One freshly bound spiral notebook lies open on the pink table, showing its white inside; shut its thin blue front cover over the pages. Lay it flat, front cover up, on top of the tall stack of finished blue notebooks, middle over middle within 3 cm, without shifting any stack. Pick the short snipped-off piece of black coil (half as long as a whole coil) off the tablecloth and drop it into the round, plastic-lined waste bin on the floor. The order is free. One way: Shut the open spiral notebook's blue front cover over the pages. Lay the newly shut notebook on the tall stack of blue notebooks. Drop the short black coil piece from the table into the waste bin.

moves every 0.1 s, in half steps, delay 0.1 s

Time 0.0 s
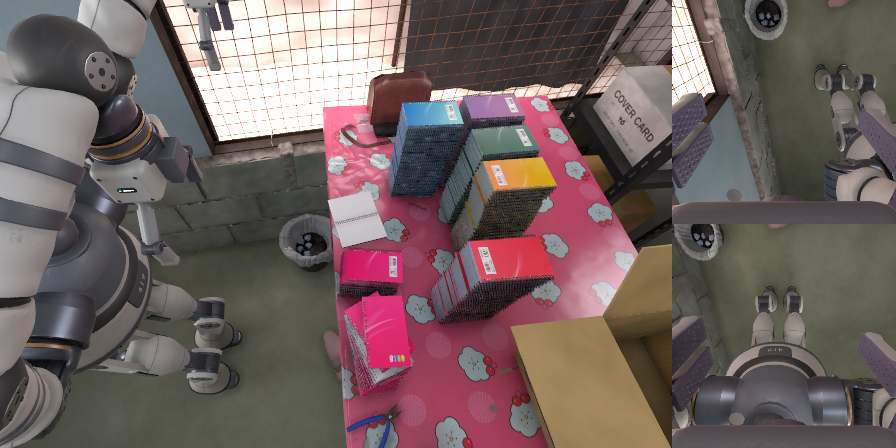C559 R448598313500600500508500400120e427571256 L444598410500600500507500400120e419572356

hold
L500502500
L504508502498500504500
L508520507496500507500
L512534511495498513500e511504517
L517548514492498518500e514506524
L520560513492498523500e519508531
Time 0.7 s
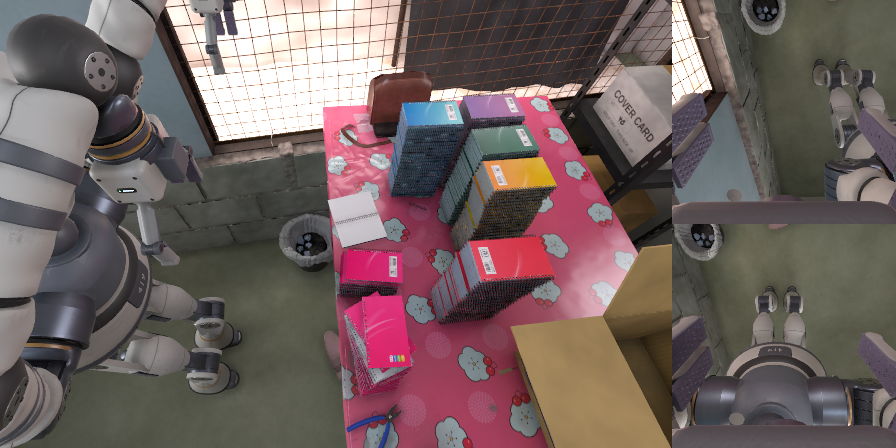C559 R448598313500600500508500400120e427571256 L445602411495600498508498400120e421573358

L524574515490500526500e525512537
L525586516490500531500e529516543
L526594514490502531500e530520549
L527604508490504531500e531526551
L527612501491508529500e532530554
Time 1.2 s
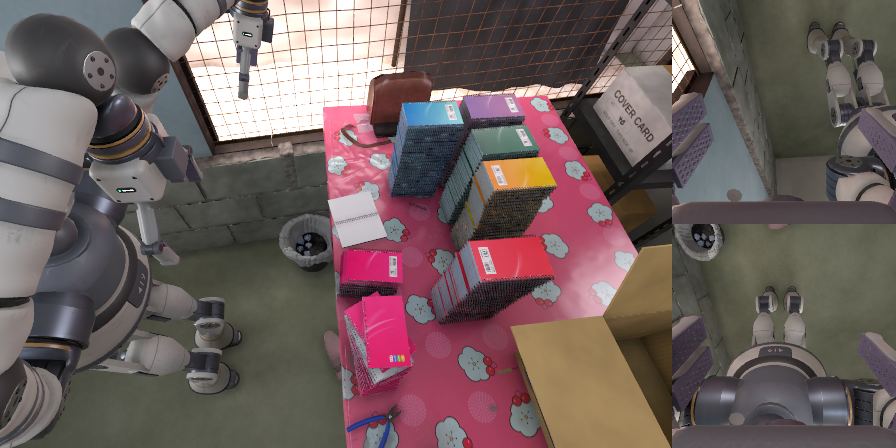C559 R448598313500600500508500400120e427570256 L451621415470595489509491401120e428576368

L528616495490510526500e529532555
L527616488490512522500e527536558
L531618481490512518500e525542562
L533616473491512511500e522546560
L536610463491512504500e516546562
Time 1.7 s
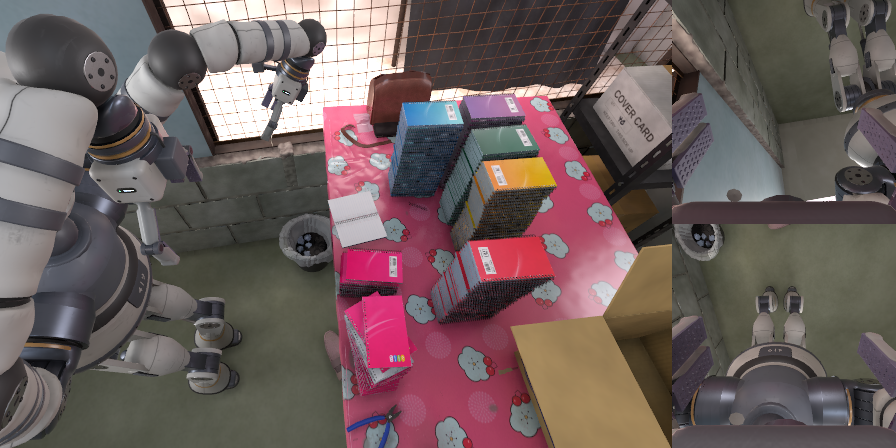C559 R448598313500600500507500400120e428571256 L459652413447583485503484401120e436587383

L539602455489508496500e511546563
L546590450488504489500e505546562
L551576448487500482500e499544559
L556562449487494477500e497546560
L560546453488488473500e492544560
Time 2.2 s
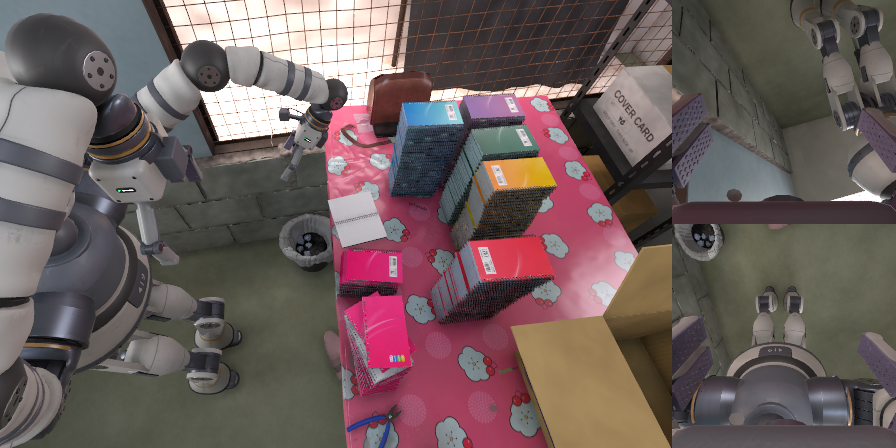C559 R447598313500600500508500400120e427570256 L468675403446582482497476403120e440600399

L566528459487484470500e486542559
L568514467487480470500e484540553
Re502502501 L569502479487474470500e479538550
L567490491487472470500e478536547
L564478501487470470500e473526545
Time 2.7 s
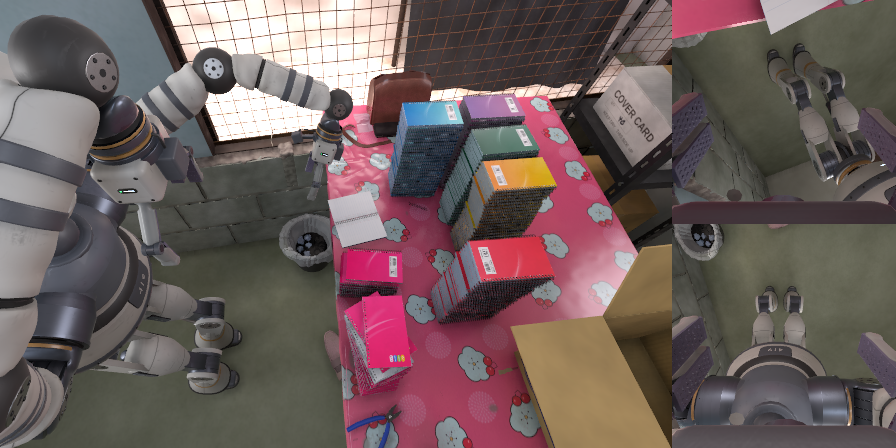C559 R448598313500600500507500400120e428571257 L484684393469589467502466406120e438611412

L556478510488470475500e477530538
L550474516489472478500e475522532
L546472521491474479500e477518529
L535478519494476483500e479516525
L528478520493480487500e482514520
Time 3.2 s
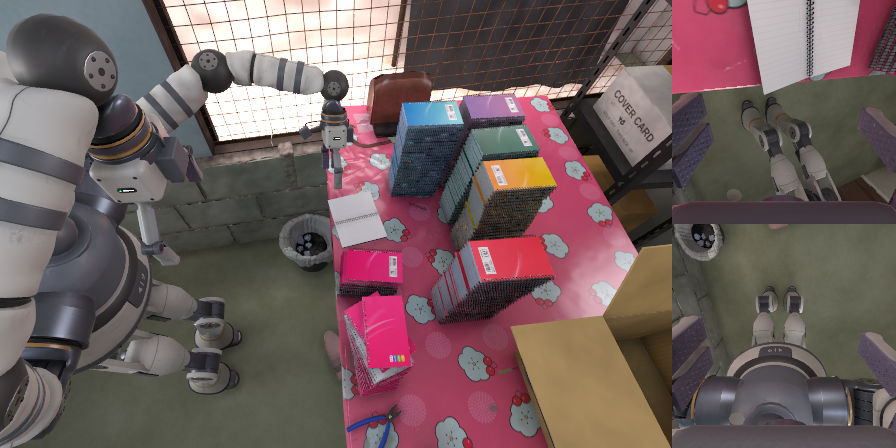C559 R448598313500600500507500400120e428571256 L500678395502589454518454413120e432618420

L521482516494486490500e486508513
L510494510498492495500e493506508
hold
L502498501
hold
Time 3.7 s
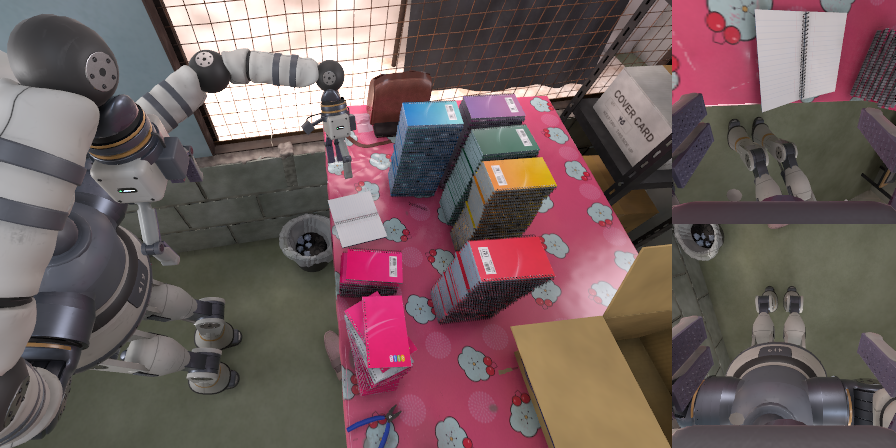C559 R448598313500600500507500400120e428571256 L505674398513587452524450417120e430620423

L500500500
L500502500498500499460
L501510498496500498460
L505520496492500498460
L508532493489500499500
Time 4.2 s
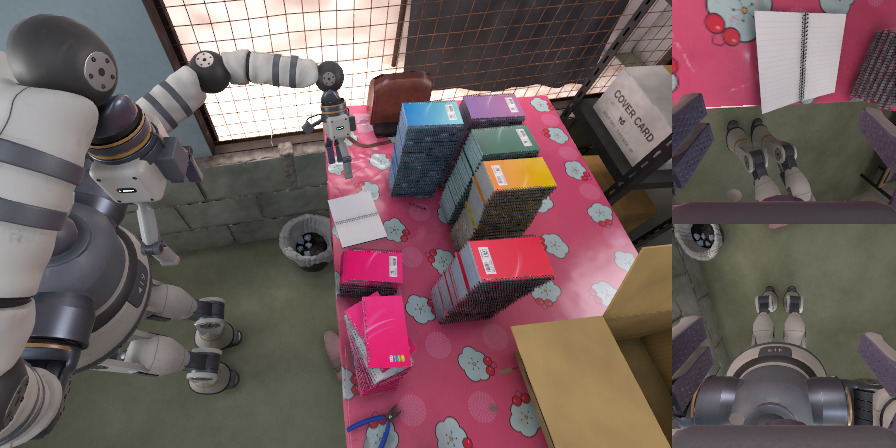C559 R448598313500600500507500400120e428571256 L505675398514586451523449417120e429620424

L511542492486500497500
L513546493485500494460
L512544495485500494467
L509538496489500496500
L507528495490500497500
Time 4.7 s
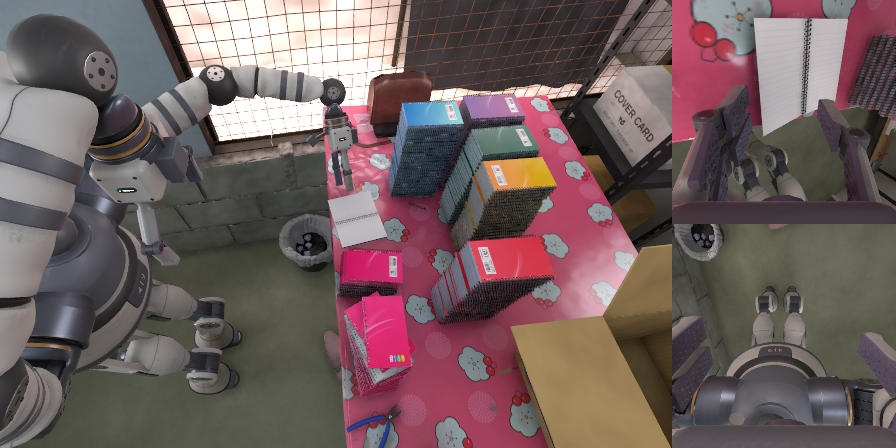C559 R448598313500600500507500400120e428571256 L508686396516578440521438424054e432628423

L505516496
hold
hold
hold
L502502501
L503504499
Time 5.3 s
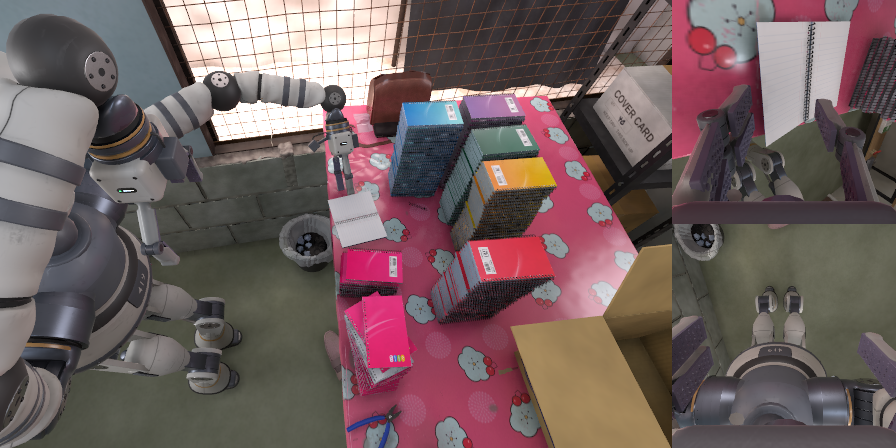C559 R448598313500600500507500400120e428571256 L509689396517576438520435426055e433632422

L504508497
L505508496
L505508496
L505508496
L502508496
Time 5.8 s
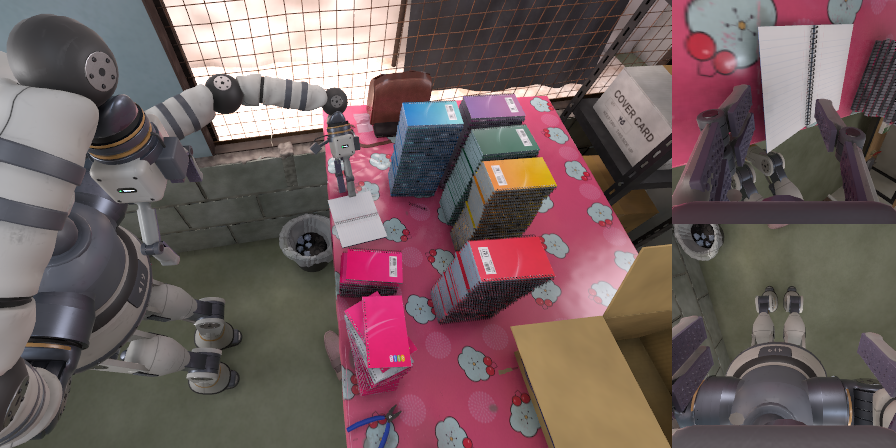C559 R448598313500600500507500400120e428571256 L510691395517576438521435426055e434633421

L501508498
L500508500
L500508500
L500506500
L500506500
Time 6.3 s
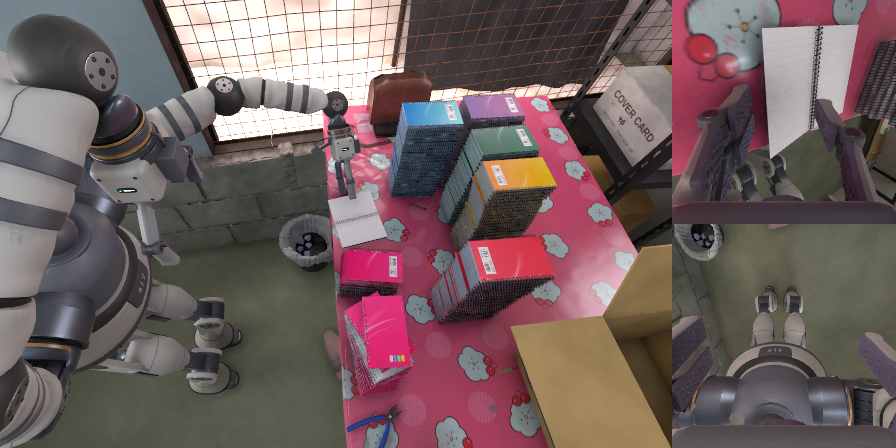C559 R448598313500600500507500400120e428571256 L510693395517576438520435426055e435634420

L500508500
L500500500
hold
hold
hold
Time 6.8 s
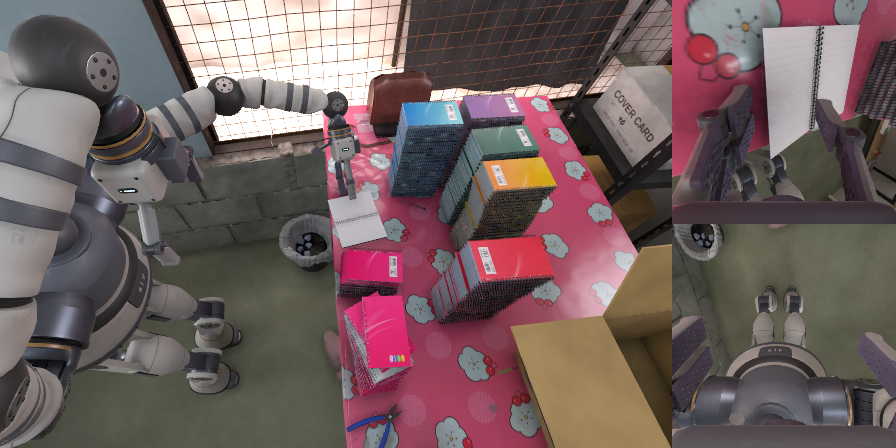C559 R448598313500600500507500400120e428571256 L510693395517577438520436426055e435634420

hold
hold
L504498484
L508496473502500501500
L508490468511498501500
L506484476520498502500
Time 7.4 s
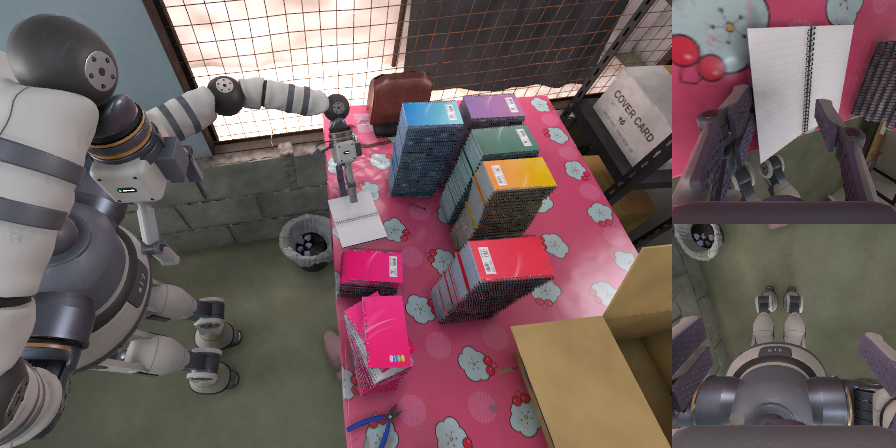C559 R448598313500600500508500400120e428571256 L511692391517577439521437426055e435633419

L505470478530496500500
L505462475536494501500
L508460465539494499500
L509464459540494494500
L510472453539494492500
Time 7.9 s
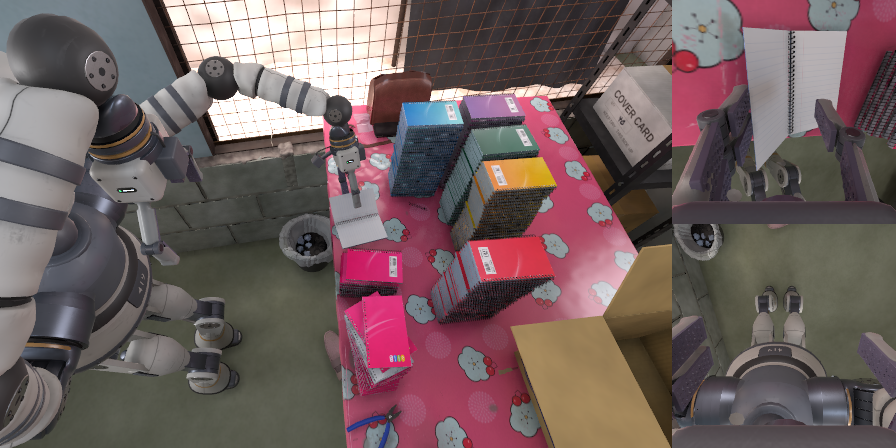C559 R448598313500600500507500400120e428571256 L513684384519592465525461411055e436619417

L510478448538494489500e516440450
L511488442537494486500e516448442
L511496442535494483500
L511506447532496479500
L508512452530498475500
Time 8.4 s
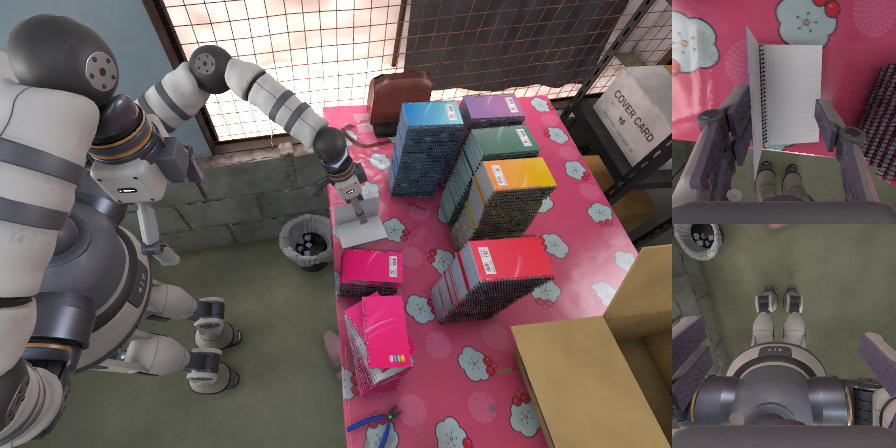C559 R448598313500600500507500400120e428571256 L515681370532595497527488404055e440604403

L504518459529498473500
L503516470526498473500
L500510484514500483500
L500504496504500493500
L500500500
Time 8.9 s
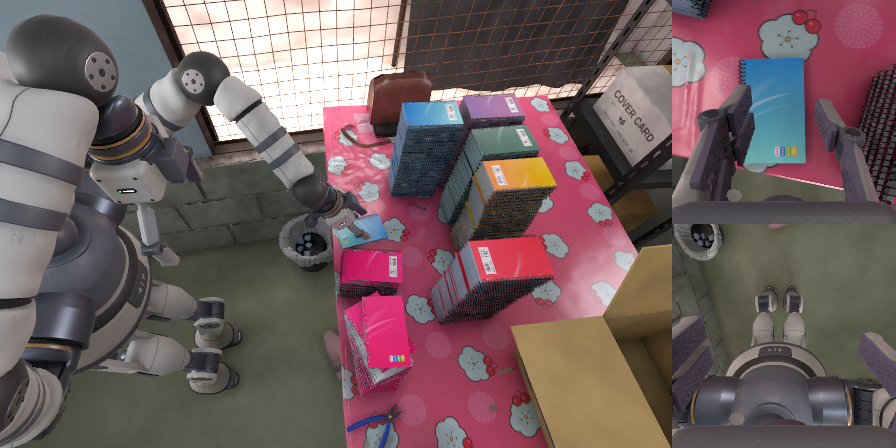C559 R448598313500600500507500400120e428571257 L516684362550585516526503404055e443595384

L500500500500500500500
hold
L500500500500500500525
L499502502503500495500
L497506505508500490540
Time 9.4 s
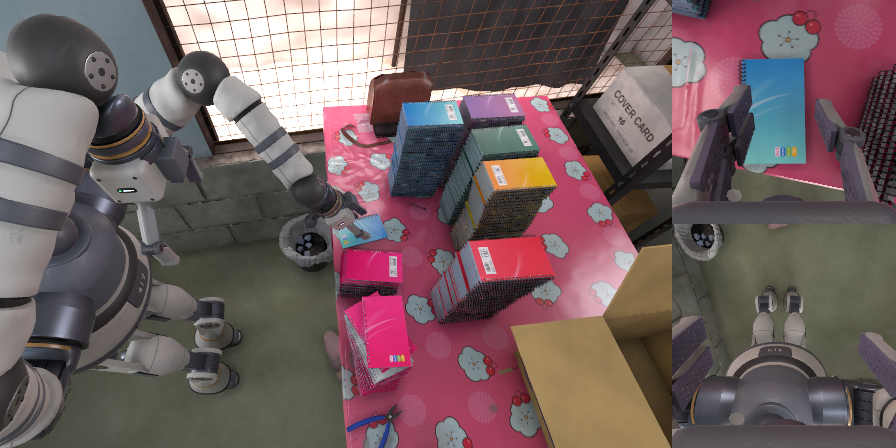C559 R448598313500600500507500400120e428571256 L516684362551585516527503404055e443595384

L495512509511500483540e501494478
L491514511514502478533
L491516513516502475500
L491518511516502475500
L493522508513502477500
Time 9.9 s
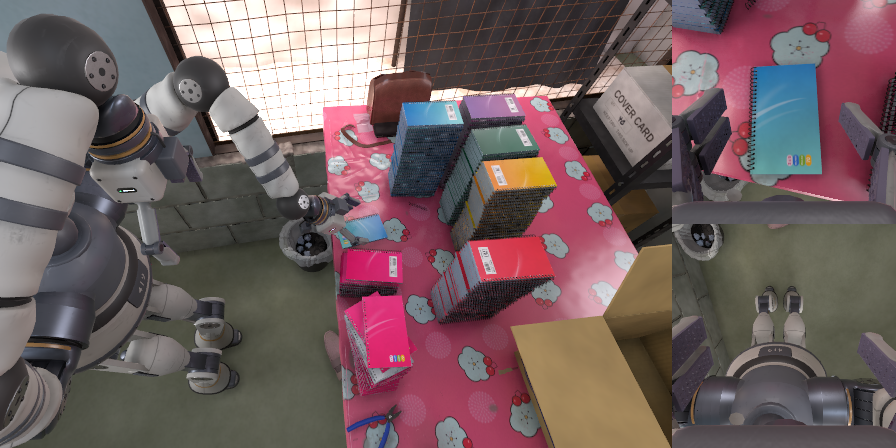C559 R448598313500600500507500400120e428571256 L515688365564572525526509404095e443594378

L494524503511502481500
L497526501507502488500
L498528499
L501528498
L501522498
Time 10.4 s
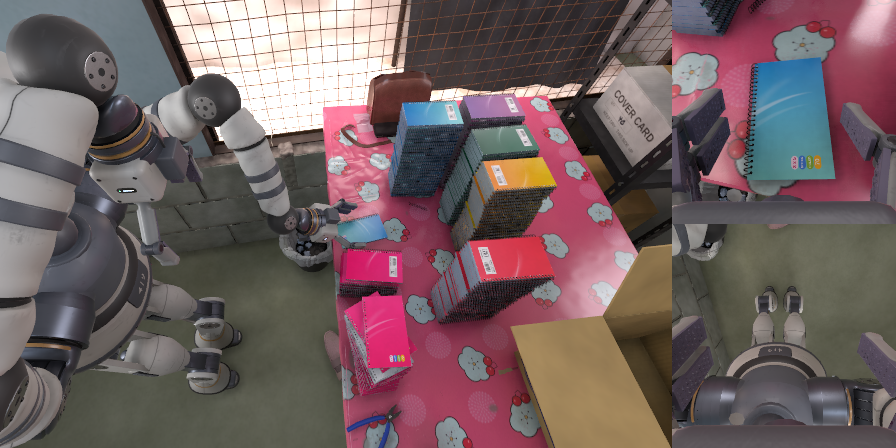C559 R448598313500600500507500400120e428571256 L514694366573563528526513404097e447601376

L500514500
hold
hold
L500500500500500500478
hold
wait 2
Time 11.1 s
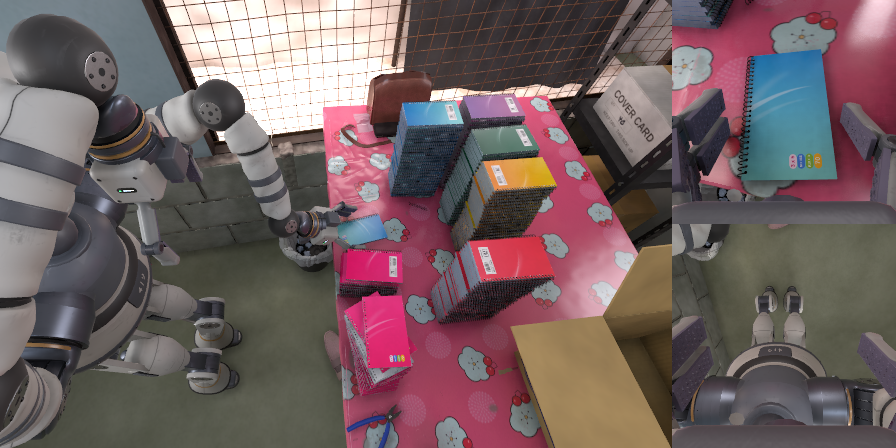C559 R448598313500600500507500400120e428571256 L514697365573563528526513404097e448603376

hold
hold
hold
hold
L500480500
L500456500
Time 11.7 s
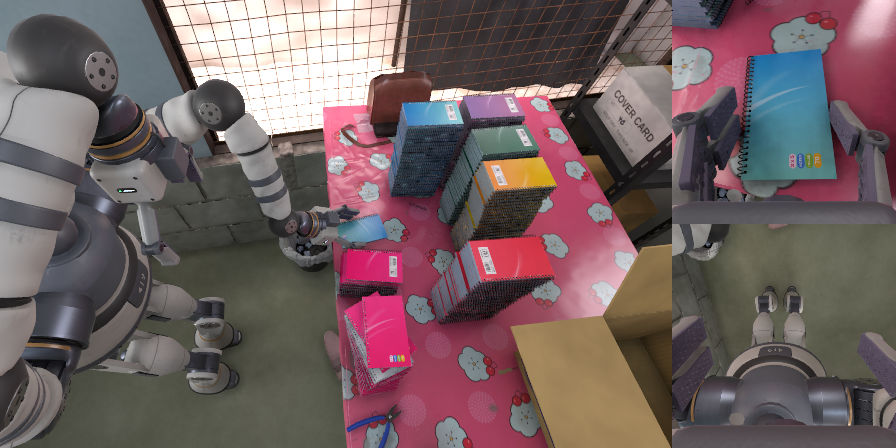C559 R448598313500600500507500400120e428571256 L514697365573563528526513404079e448603376

L499428506
L499412513500502500500
L499402527500504500500
L499400536500506500500
L497402542500508500500
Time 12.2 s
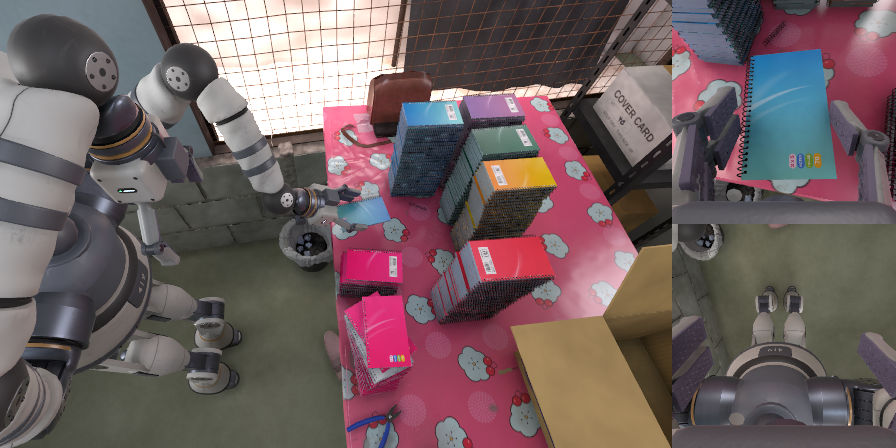C559 R448598313500600500507500400120e428571256 L513676369573563526524512404079e440589380

L496402544500508500500e429440529
L497400546500508500500e426446526
L499402543501508498500e434476571
L500404541501508498500e448518624
L500404546500508500500e454544637
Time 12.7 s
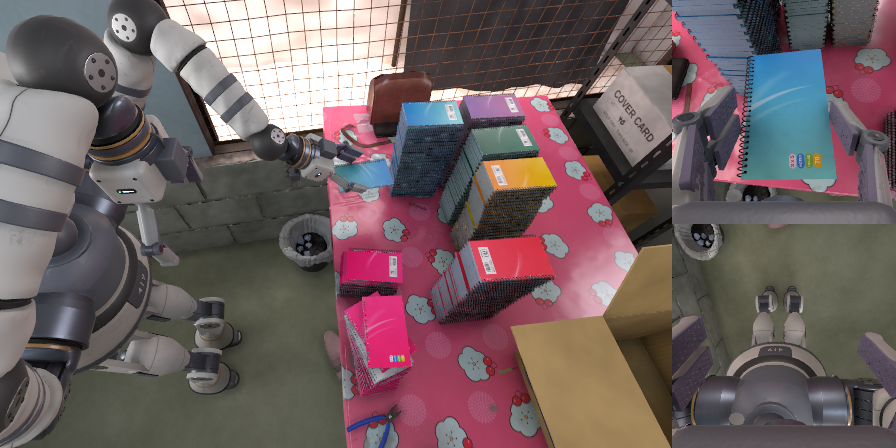C559 R448598313500600500507500400120e428571256 L513650380576562520516512402079e422576392

L501404548500508500500e459550612
L505408549500508500500e470546579
L525414550501506498500e491546554
L545424555501506498500e515546536
L569452554e541546513
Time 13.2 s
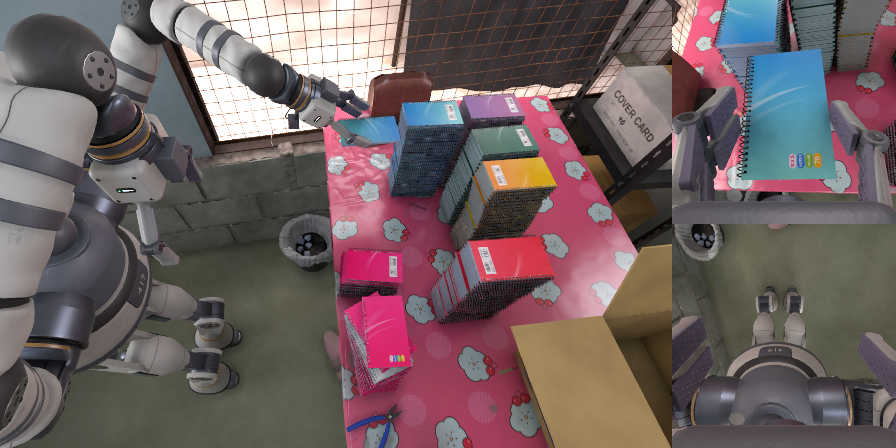C559 R447598313500600500507500400120e428570256 L515626392577563514509512401079e413587417

L585472549501502498500e556534490
L597496544e567530470
L600506539
L594514533
L581514527
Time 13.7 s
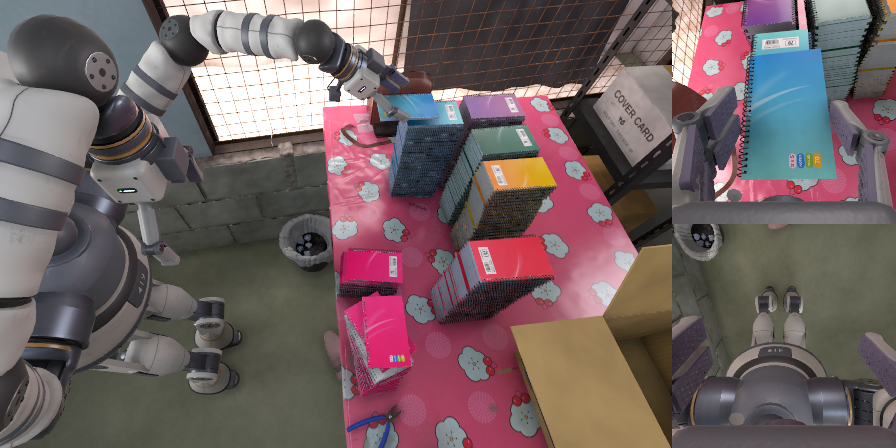C559 R448598313500600500508500400120e428571256 L538622404576563513506512401079e427596413

L562518516
L542522507
L521516503
hold
hold
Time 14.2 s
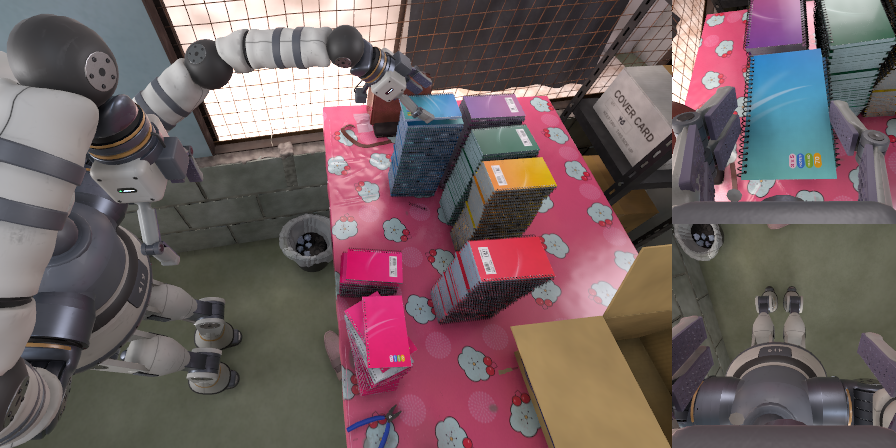C559 R448598313500600500507500400120e428571256 L549626407577562513507513401079e439602404

hold
L501502498
L504504497
L507506499499500502500
L509506500
L509508500
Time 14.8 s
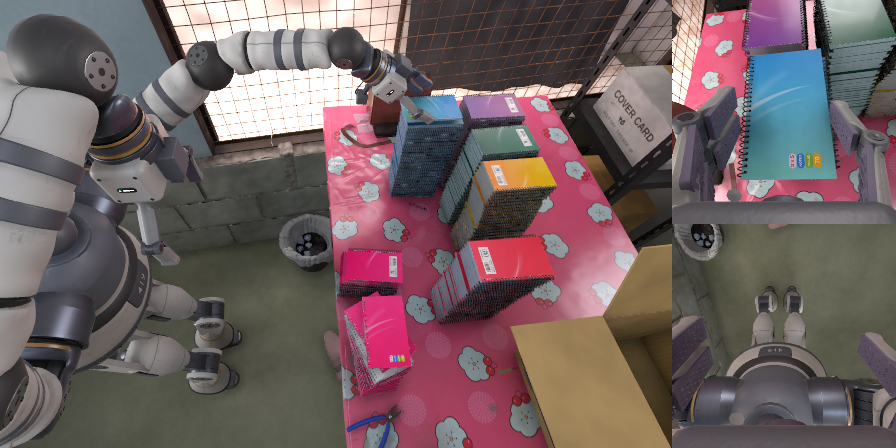C559 R448598313500600500507500400120e428571256 L550627407577563513507512401079e439603403

L506508501
L502506501
L500506500
L500506500
L500508500
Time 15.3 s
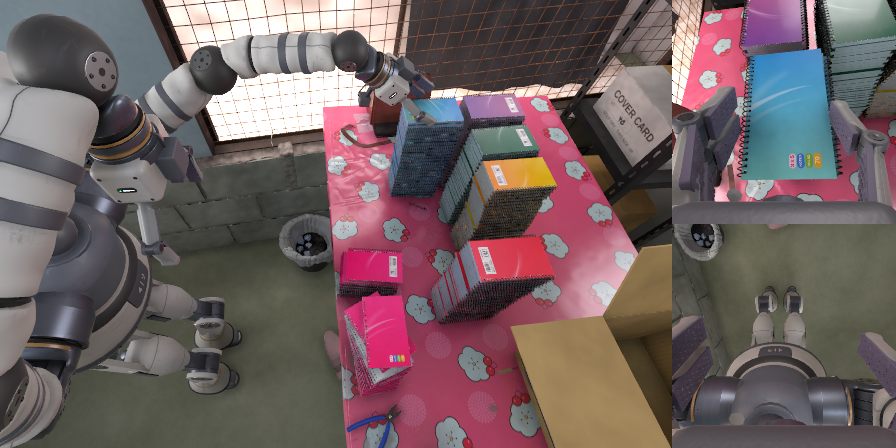C559 R448598313500600500507500400120e428571256 L551628407577563513507512401079e441604402

L500508500
L500500500
hold
hold
hold
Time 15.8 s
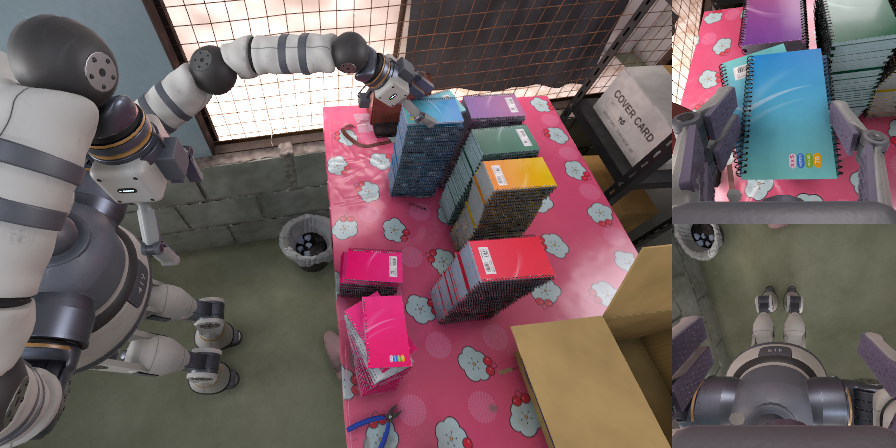C559 R448598313500600500507500400120e428571256 L551629407577563513507512401079e441604402

hold
hold
L500500500500500500521
hold
hold
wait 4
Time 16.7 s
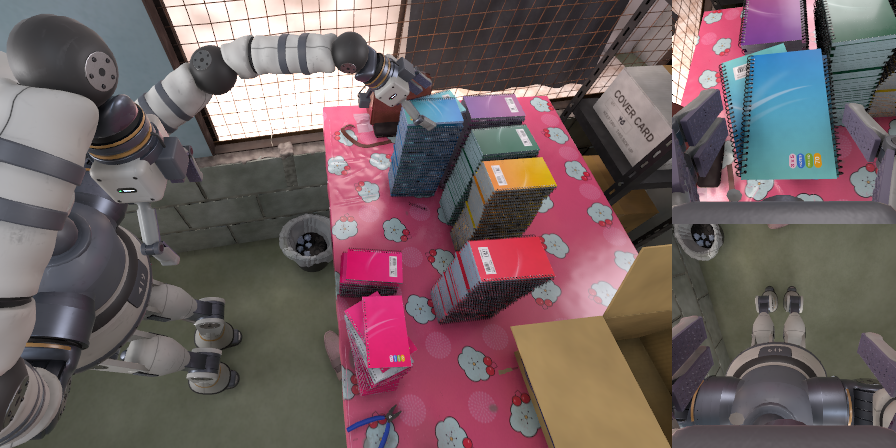C559 R448598313500600500507500400120e428571256 L551629407577563513507512401100e441604402

hold
L504494502498502495520
L509488505497504489500
L518488510494504483500
L525494512493506480500
L532502513491506479500
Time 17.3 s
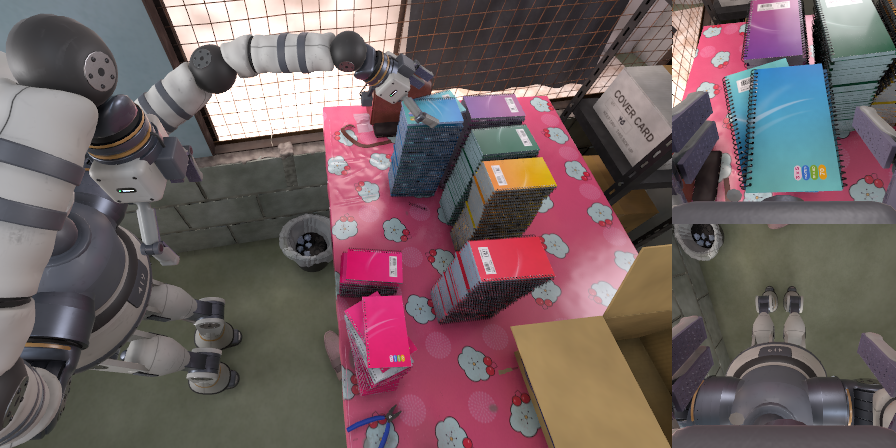C559 R447598313500600500507500400120e428570256 L554627408582556510506509401120e440605404

L532506513491506479500
L527506513494504483500
L518502510496504486500
L510500503
hold
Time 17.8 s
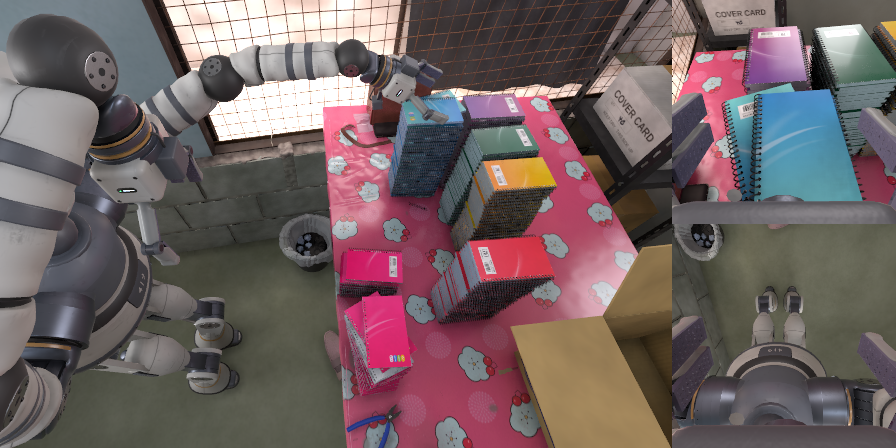C559 R448598313500600500507500400120e428571256 L560628411590544503502503400120e442611406

hold
L500500500
hold
L500504500
L500508500500498500500
L500512500
L500510500500500500495
